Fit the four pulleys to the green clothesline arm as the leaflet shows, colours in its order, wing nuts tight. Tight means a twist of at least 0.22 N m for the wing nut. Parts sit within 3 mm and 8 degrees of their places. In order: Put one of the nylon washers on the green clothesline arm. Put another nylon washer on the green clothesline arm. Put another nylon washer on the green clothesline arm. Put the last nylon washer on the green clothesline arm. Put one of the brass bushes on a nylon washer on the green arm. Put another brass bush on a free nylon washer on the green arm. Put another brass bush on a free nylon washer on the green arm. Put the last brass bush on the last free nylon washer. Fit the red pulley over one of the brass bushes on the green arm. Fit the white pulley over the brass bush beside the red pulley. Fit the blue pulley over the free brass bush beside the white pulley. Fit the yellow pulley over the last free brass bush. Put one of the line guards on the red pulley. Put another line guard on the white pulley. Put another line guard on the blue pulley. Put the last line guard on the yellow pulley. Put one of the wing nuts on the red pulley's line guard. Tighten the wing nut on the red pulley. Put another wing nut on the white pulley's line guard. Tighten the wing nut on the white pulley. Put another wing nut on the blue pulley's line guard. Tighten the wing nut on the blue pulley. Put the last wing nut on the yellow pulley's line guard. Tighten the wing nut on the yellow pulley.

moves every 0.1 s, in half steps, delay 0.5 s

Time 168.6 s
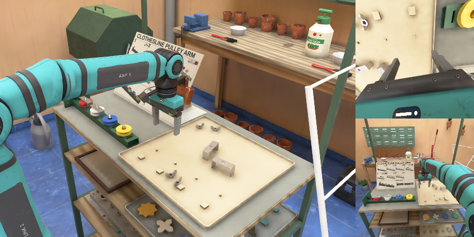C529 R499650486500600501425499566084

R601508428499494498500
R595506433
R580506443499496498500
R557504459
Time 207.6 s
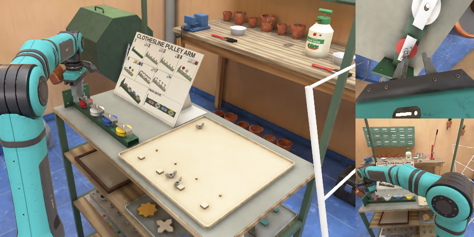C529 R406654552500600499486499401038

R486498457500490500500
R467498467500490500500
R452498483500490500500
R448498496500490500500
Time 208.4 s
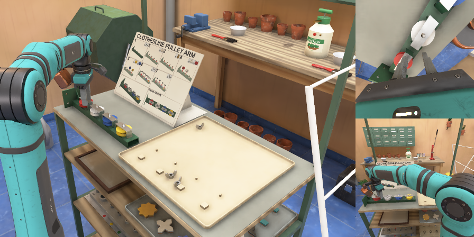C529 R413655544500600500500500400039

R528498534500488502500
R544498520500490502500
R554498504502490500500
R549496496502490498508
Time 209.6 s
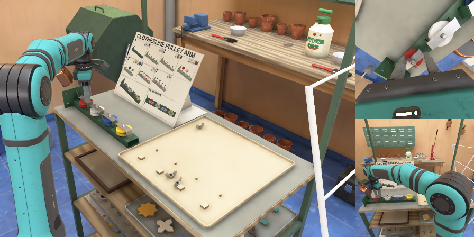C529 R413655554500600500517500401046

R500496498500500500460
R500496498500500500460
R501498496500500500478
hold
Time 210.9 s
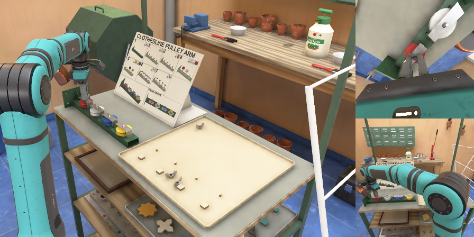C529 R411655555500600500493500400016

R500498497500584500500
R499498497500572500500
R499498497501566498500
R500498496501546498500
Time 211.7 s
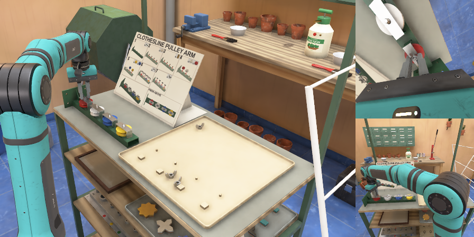C529 R411655555500600500405500469016

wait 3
R498496498500500500516
hold
hold
R501498496
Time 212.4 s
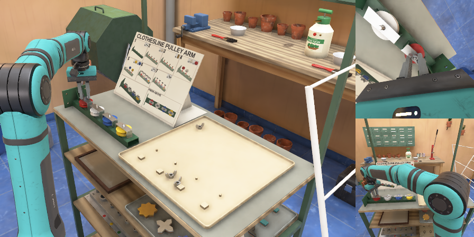C529 R411655555500600500402500482016

hold
R501482494500504500500
R503462493
R521446473500494500500
R542444446500482500500
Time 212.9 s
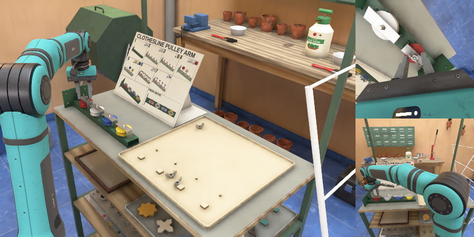C529 R411655555500600500402500482032

R563456422500470500500
R574474408500462500500
R581490402500458500500
R583494400500458500503
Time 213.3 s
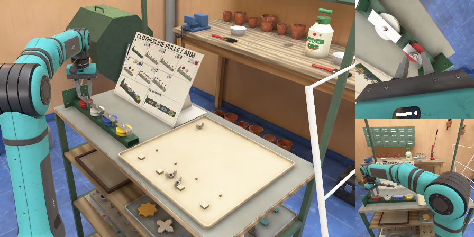C529 R412650553500600500402500482032

R582496398501456498500
R583496398501456498495
R584498399499456497500
R583500399498458499500
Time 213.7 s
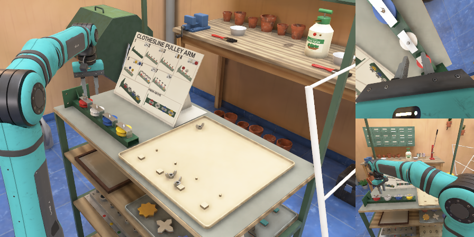C529 R423644540500600500407500464032

R583502400498458499500
R583504399499456499500
R584506399499456499500
R583510399499456498500
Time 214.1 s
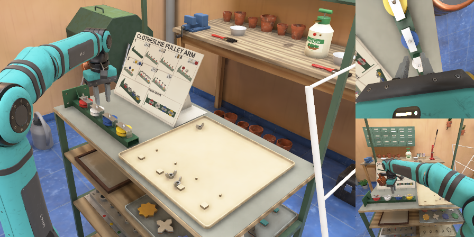C529 R439644522500600501420500440030

R584512400499458498500
R583514401499456498500
R582518402499456498500
R582520402499456498500
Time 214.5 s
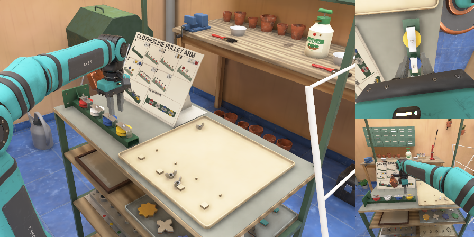C529 R456645502500600500442500418030

R582522400499458498500
R583522401499458498500
R582524400498458498500
R582522403498456496500
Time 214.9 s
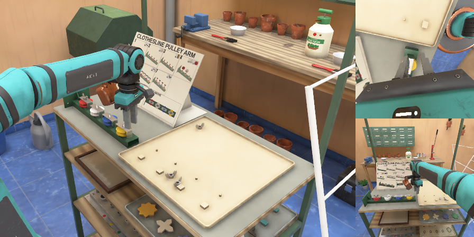C529 R471648484499600501467500405030

R579522405498458496500
R573520413498462498500
R556516432498472498500
R539510453498480498500
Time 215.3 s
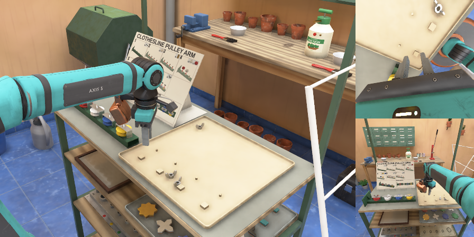C529 R484652468499600501491501400030

R521504473
hold
hold
R500498500498500500500
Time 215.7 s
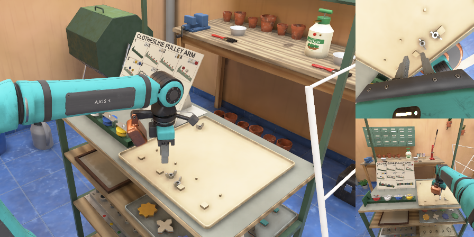C529 R498656452499600501516501401030

R498498500
hold
hold
hold
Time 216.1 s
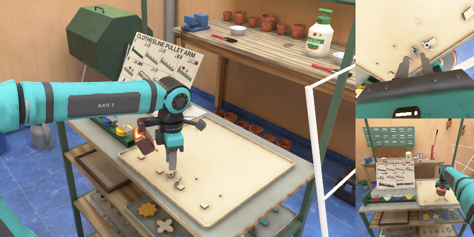C529 R502657447500600501523501403030

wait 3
R498512500500498500500
R498526500500494500500
R498540500
R499546498500496500500
R499540498
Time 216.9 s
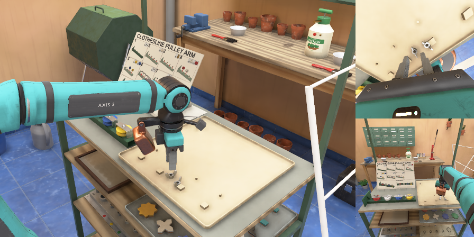C529 R502657447500600500523500403030

R499530498
hold
hold
hold
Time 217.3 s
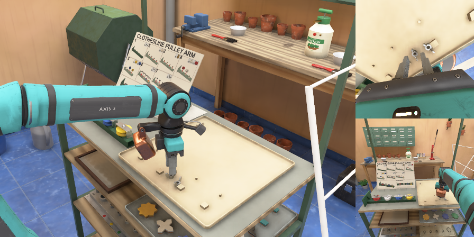C529 R502662447500600500525500403030

R498498499500500500477
hold
hold
hold
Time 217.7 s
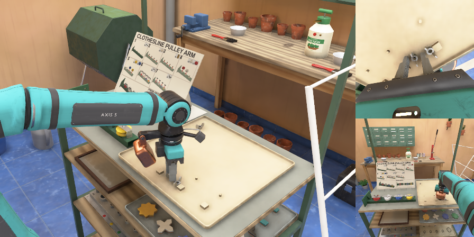C529 R502668447500600500526500403030

hold
hold
R495480503
R486462513500502500500
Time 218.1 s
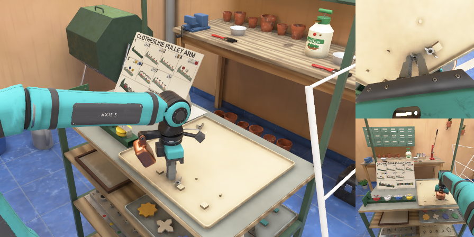C529 R502668447500600500526500403016

R464452540500510500500
R443454568500516500500
R428458585502522500500
R419460593502522500500
R416460595502524500500
R416462597502524500500
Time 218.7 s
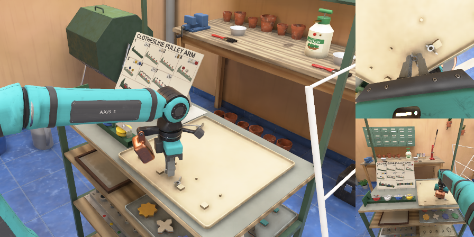C529 R500664449500600500525500403015

R416464598502524502500
R416466599502524502500
R416470598502524502500
R416474597502524502500
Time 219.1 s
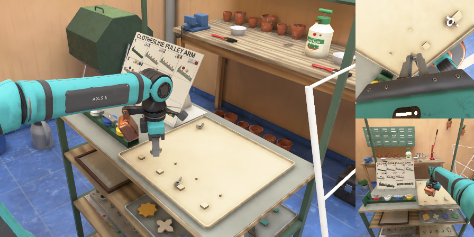C529 R486655466501600499510499401015

R415476599502524502500
R415480600502524502500
R413484602502524502500
R412488600502524502500
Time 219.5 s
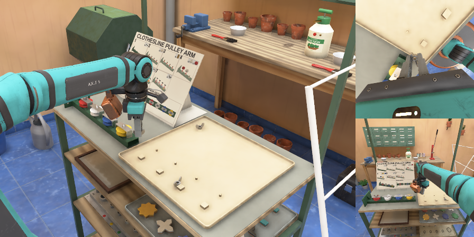C529 R473650482501600499496499400015

R413490600502524502500
R414492600502524501500
R415494602501524502500
R415496600501522502500
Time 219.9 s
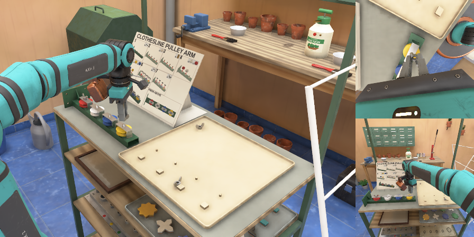C529 R457646500501600499481499402015

R421500592500520500500
R432508576502518499500
R456518549503512501500
R478526524
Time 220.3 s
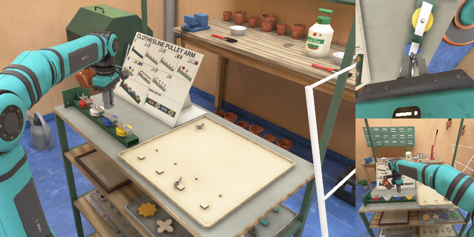C529 R440644521500600500465500407015

R494520505
hold
hold
hold
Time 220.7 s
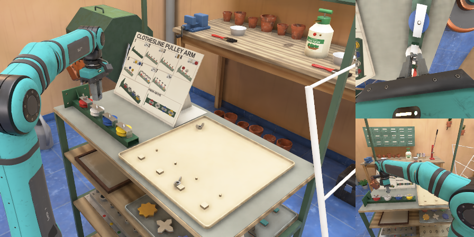C529 R428646536501600499454500411015

hold
hold
hold
R501496497
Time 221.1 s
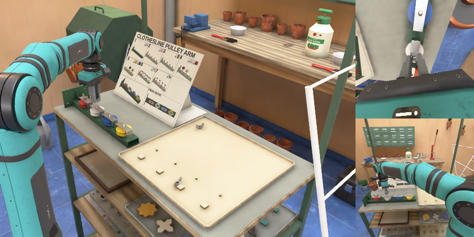C529 R427649537500600500454500411015

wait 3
R499500498
R499502498
R499506498500502500500
R498506496
R498508496
R498508496
R499510498
R501510497
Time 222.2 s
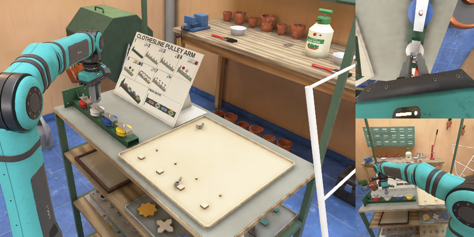C529 R427649537500600500453500411015

R501512497
R501512497
R499510498
hold
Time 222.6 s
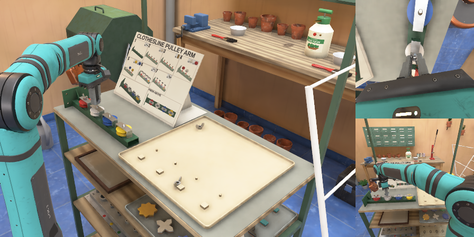C529 R427651537500600500453500412015

hold
R498500496500544500500
R498500496500590500500
R498500497500620500500
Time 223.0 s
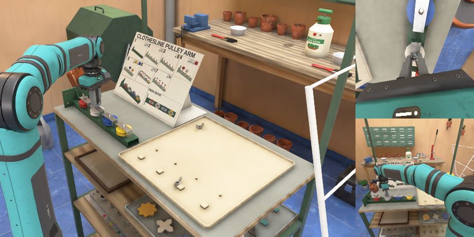C529 R427654537500600500453500412016

R499500496500618500500
R498500496500582500500
R499500497500540500523
hold
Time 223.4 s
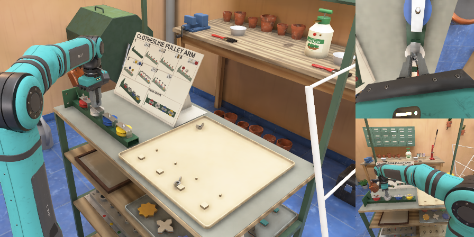C529 R427654537500600500433500426016

R499500496
hold
R501496496
R504494499
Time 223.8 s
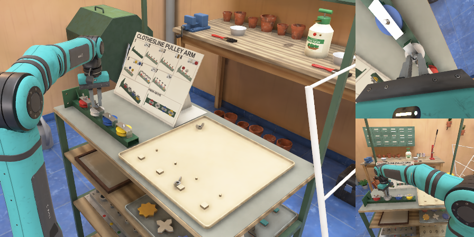C529 R427654537500600500404500472027

R508490502
R505492520500494500500
R502494536500490500500
R510498543500486500500
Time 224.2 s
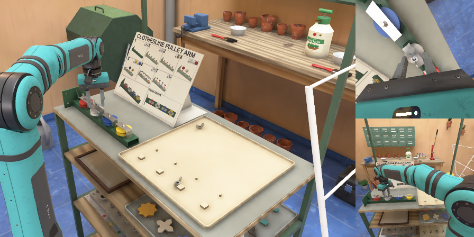C529 R427654537500600500404500472039

R527498534500486500500
R540498514500484500500
R546496498502484501500
R541496478503484499500
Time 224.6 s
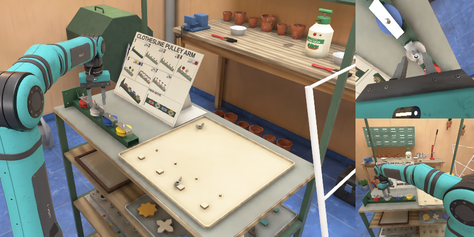C529 R428653539500600500404500470039

R531498463501486498500
R516498452501486498500
R500498451500484500500
R480496456500484500500
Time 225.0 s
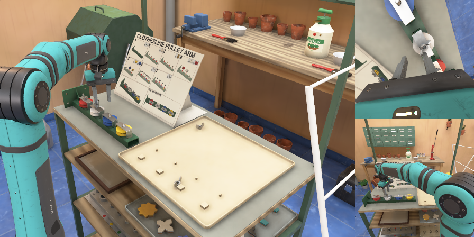C529 R432654545500600499408499462039

R462496470500484500500
R454498492500484500500
R454498514500484500500
R458498532500486500500
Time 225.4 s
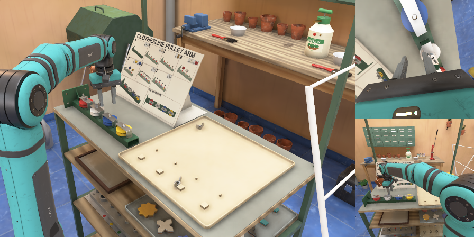C529 R437654538500600500412500452038

R466498542500486500500
R484498545500486500500
R506498545500484500500
R527498534502486501500
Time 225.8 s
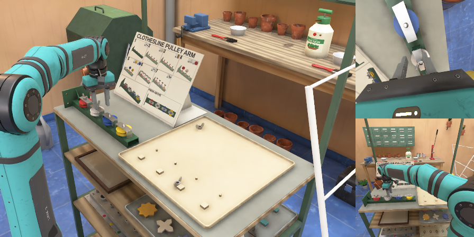C529 R431654535500600500417500444038

R539498522502486501500
R543496500501486501500
R542498481500484500500
R535498464500484500500
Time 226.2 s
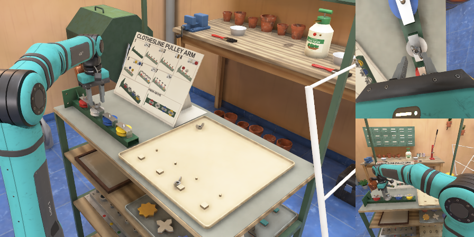C529 R427654544501600500423500436039

R524498456501484499500
R504496455501486499500
R483496456500486500500
R463498471499484498500
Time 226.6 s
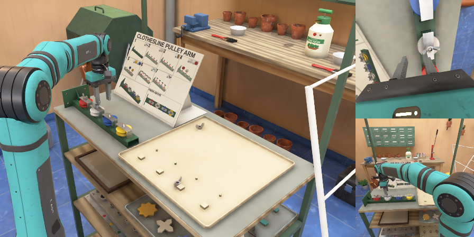C529 R434654546500600500430500429039

R453498487499484498500
R448498505500484500500
R450498519498484501500
R463498535498486501500
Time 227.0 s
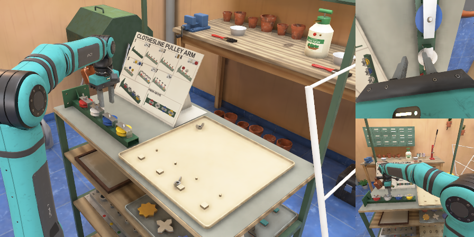C529 R436654539500600501436500423038

R478498543500486500500
R502498546501486502500
R519498540501484502500
R535498522501484502500
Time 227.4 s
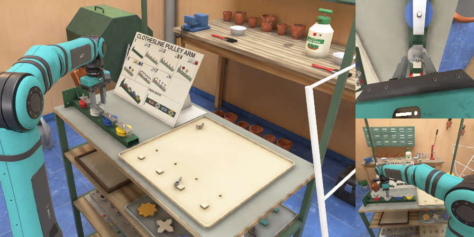C529 R428654538501600500444501417038

R544498502502486499500
R545496482502486499500
R542496472502484499500
R527498462500484500500
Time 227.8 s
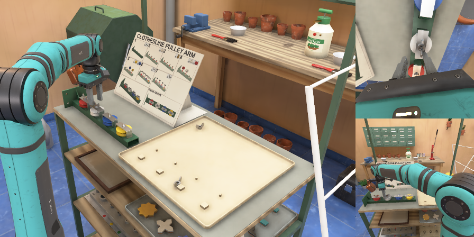C529 R425654545500600500452500412039

R505498455500484500500
R481496456499486498500
R466496463499486498500
R454498481500484500500
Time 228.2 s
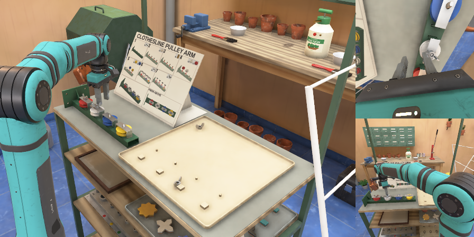C529 R433654545500600500462500408038

R447498497498484501500
R448498516498484501500
R456498529500486500500
R476498538500486500500
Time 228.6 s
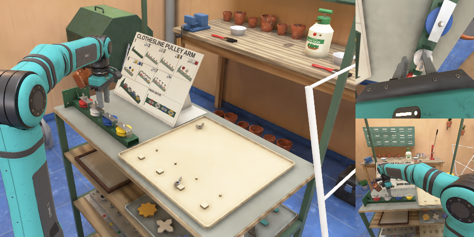C529 R433654539500600501470501405038

R496498544500486502500
R518498535500484502500
R536498525502484502500
R545498509502486500500
